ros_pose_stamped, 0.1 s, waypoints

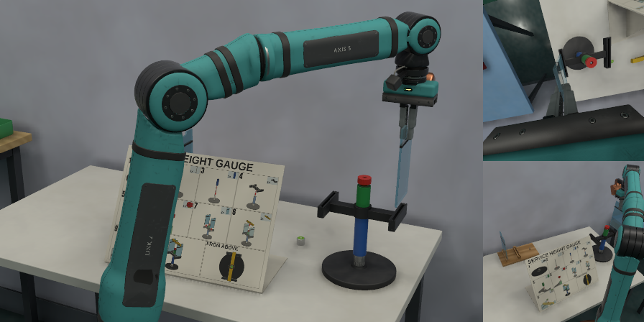R 529 -467 365, 1 0 -100, 5 100 0, 5. Camera -1015 -723 840, 87 37 -34, 39 -92 0
pose: {position: {x: 0.5290, y: -0.4667, z: 0.3648}, orientation: {x: 0.023, y: 1.000, z: 0.001, w: 0.003}}
gripper: {position: 0.0045}

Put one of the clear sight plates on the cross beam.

pose: {position: {x: 0.5204, y: -0.4656, z: 0.3510}, orientation: {x: 0.027, y: 1.000, z: 0.000, w: -0.002}}
gripper: {position: 0.0003}
